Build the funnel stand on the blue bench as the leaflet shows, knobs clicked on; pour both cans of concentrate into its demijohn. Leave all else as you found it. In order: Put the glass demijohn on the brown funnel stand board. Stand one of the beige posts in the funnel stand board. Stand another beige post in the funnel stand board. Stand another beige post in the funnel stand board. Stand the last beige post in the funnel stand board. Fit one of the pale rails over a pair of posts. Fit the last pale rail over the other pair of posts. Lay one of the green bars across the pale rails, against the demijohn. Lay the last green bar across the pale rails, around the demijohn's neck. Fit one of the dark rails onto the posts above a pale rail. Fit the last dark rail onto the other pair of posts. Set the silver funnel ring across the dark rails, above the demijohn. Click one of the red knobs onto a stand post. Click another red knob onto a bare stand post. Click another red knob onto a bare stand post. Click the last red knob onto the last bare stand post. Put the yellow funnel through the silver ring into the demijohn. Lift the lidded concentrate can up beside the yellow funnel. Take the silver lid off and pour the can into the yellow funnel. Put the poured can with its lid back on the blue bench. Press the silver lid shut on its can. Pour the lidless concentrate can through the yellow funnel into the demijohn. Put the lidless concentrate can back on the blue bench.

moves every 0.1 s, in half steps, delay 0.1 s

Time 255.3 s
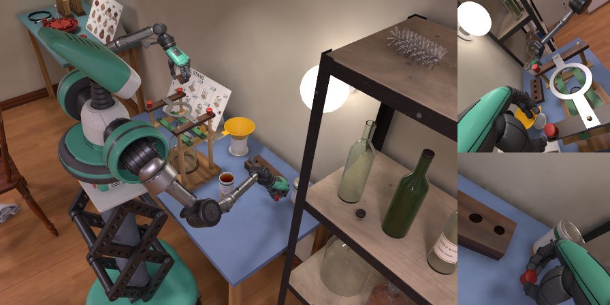C541 R554816543501600500589499546017t515532624i524564625m506564625r490541557l479541552e484756463 L449725630501600500420500560036t515479624i524428625m507427625r490460566l479460559e354703634

R444400508498460499500
R433400509500458500500t503524491i498486495m500488495r500502499l500501499
R430400509500458500500
R426402511500458500500
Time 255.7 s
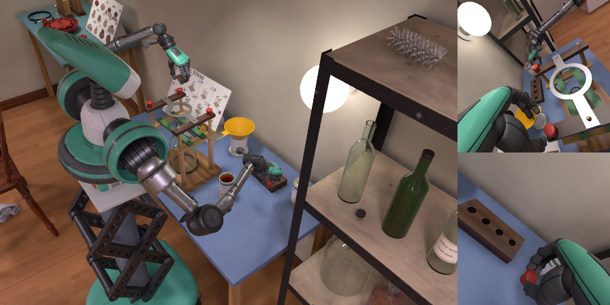C541 R542796545502600501573498568017t515532624i523564625m506564625r490543556l478542551e486750452 L449725630501600500420500560036t515479624i524428625m507427625r490460566l479460559e354703634

R425404513498456499500
R423404512498456499500
R423404512499458502500e522462481
R422406513499458502500
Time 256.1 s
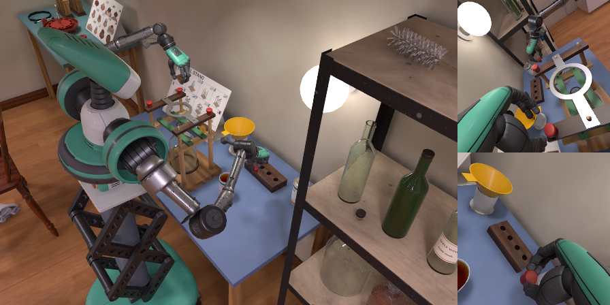C541 R527777547504600501550497587017t515532624i523563625m507564625r490543556l478542550e489744446 L449725630501600500420500560036t515479624i524428625m507427625r490460566l479460559e354703634

R422406516499456502500
R421408515499456502500
R419408516499458502500
R419410516499458502500
